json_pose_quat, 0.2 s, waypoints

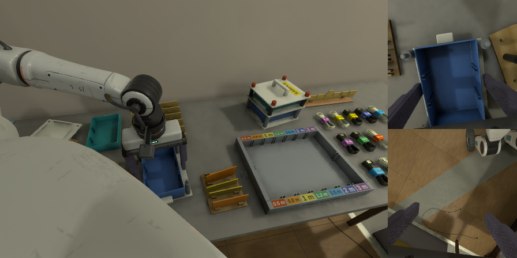R 329 -425 218, 0 0 -100, 30 95 0, 128. L 284 304 47, 0 -1 -100, -82 57 0, 118. Base. Head 40 46. Camera 132 52 503, 53 45 -72, 64 -76 0
{"right": {"position": [0.329, -0.425, 0.218], "rotation": [0.000, -0.152, -0.988, 0.002], "gripper": 0.128}, "left": {"position": [0.284, 0.304, 0.047], "rotation": [0.001, 0.465, -0.885, 0.002], "gripper": 0.118}, "base": [0.000, 0.000, 0.000], "head": [0.700, 0.799]}

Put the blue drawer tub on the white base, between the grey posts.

{"left": {"gripper": 0.122}, "head": [0.698, 0.799]}
